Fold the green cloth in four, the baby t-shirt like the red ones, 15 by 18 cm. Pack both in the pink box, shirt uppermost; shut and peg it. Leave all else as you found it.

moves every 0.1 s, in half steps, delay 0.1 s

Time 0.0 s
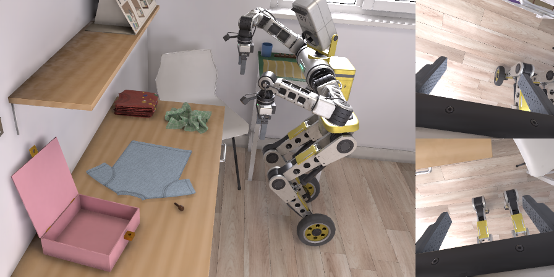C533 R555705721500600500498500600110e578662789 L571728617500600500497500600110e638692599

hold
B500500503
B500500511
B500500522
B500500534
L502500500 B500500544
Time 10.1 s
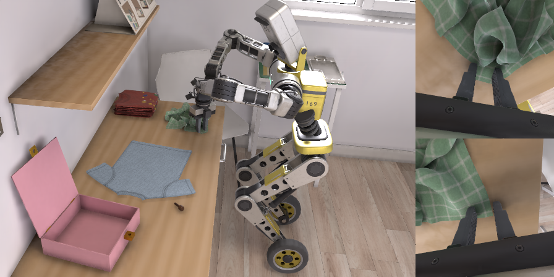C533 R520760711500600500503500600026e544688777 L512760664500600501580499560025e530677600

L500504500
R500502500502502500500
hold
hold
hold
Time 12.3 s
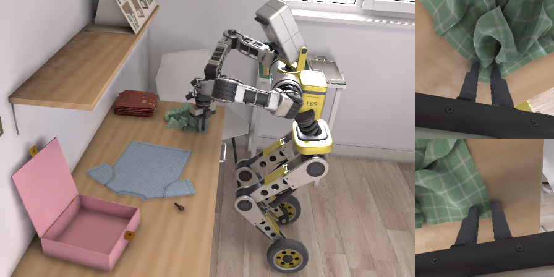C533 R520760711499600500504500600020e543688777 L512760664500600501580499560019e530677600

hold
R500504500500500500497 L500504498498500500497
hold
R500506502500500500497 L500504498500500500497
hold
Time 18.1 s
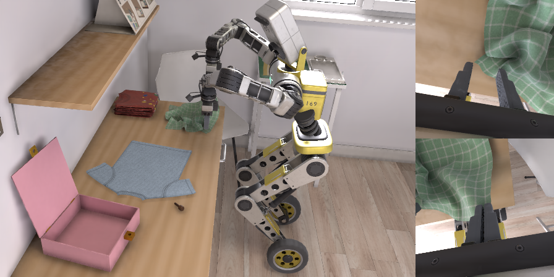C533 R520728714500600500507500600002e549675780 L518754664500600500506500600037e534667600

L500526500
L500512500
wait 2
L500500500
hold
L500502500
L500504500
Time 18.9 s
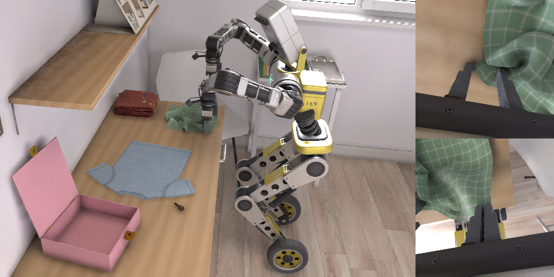C533 R520728714500600500507500600002e549675780 L518759664500600500506500600037e532670602

L500506500
L500506500
L500506500
L500506500
hold
hold
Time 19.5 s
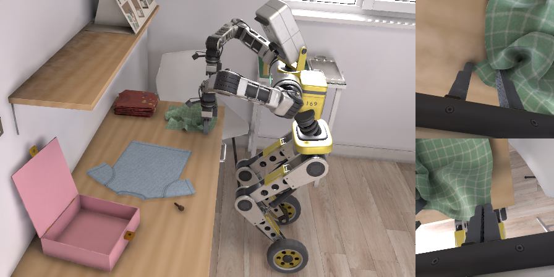C533 R520728714500600500507500600002e549675780 L518760664500600500506500600037e532671602

L501506498498500500497
hold
L500504498498500499497
hold
L501506498500500500497
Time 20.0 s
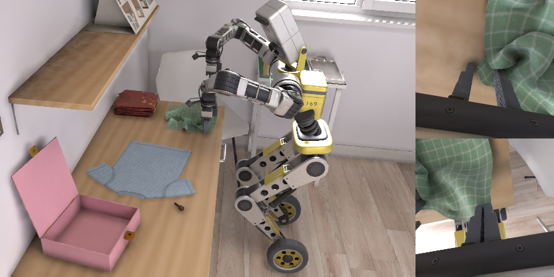C533 R520728714500600500507500600002e549675780 L518760664500600500506500600031e532671602

hold
L501504498498500500497
L500504498498500499500
L500504498498500499497
hold
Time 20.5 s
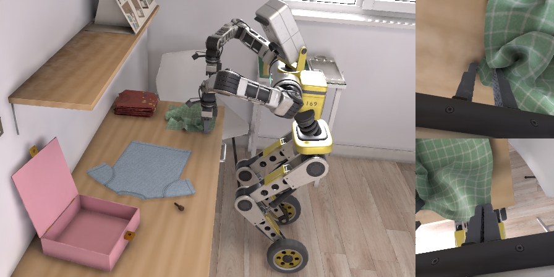C533 R520728714500600500507500600002e549675780 L518760664500600500506500600023e532671602

L501504498500500500497
hold
L501504498498500500497
hold
L500506498498500499497
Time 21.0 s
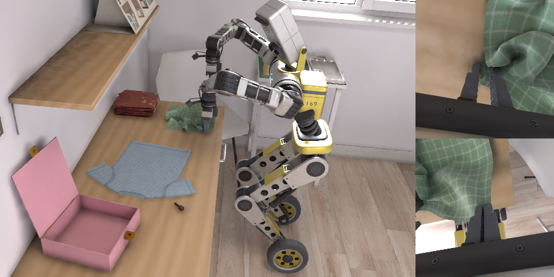C533 R520728714500600500507500600002e549675780 L518760664500600500506500600017e532671602

hold
L500506498500500498497
hold
L501506498498500500497
hold
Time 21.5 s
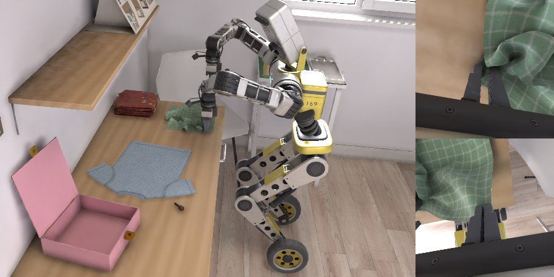C533 R520728714500600500507500600002e549675780 L518760664500600500506500600007e532671602

L501506498498500500497
hold
hold
hold
hold
L500506498500500498496
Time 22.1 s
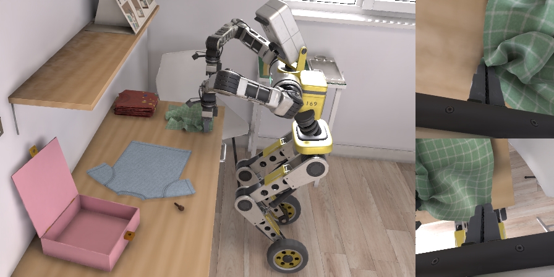C533 R520728714500600500507500600002e549675780 L518760664499600500505500600002e532670602

L500508498
hold
L501508498498500500508
L501506498
hold
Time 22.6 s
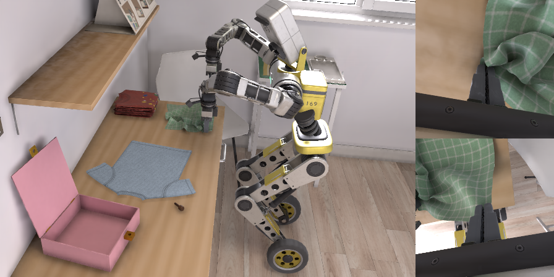C533 R520728714500600500507500600002e549675780 L518760664500600500505500600002e532671602

L500506498500502498500
hold
hold
R500498498 L501496498498500500490
R499496496 L501486496
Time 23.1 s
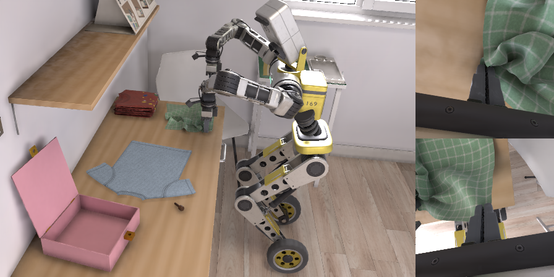C533 R520728714500600500507500600002e549675780 L518760664500600500506500600002e532671602

R500494498 L501470496
R502492500 L503456495
R502490501 L502448493
R502488501 L502446493
R505488503 L502446493e519474487
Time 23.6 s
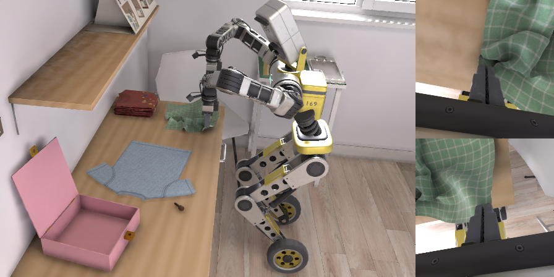C533 R520726713500600500507500600002e549674779 L518751663500600500506501600002e535667599

R507486504 L504446493e520474489
R508486506 L504446493e519478487
R507486504 L505446495e519480487
R507484504 L505446495e520482489
R509482502 L507448494e520482489
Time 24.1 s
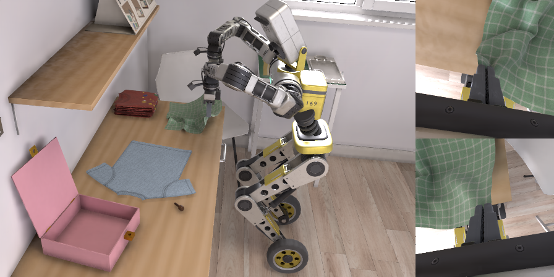C533 R522723715500600500507500600002e551673780 L519736661500600500506500600002e540661595

R511480501 L507448494e518482489
R511476501 L509446494500502500500e518482491
R512472499 L511448493e520484491
R514468499 L513448495e519484493
R516464498 L513448495e519484493
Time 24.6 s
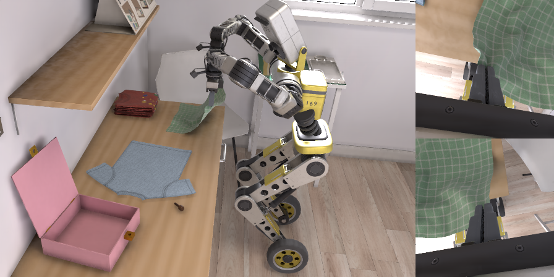C533 R525717715500600500507500600002e553670781 L522722659500600500507500600002e546656592

R518462498 L515448494e519484495
R518460498 L517448496e519484495
R518458499 L519448495e520484497
R520458499 L517450496e518484498
R522458498 L518452498e518484498
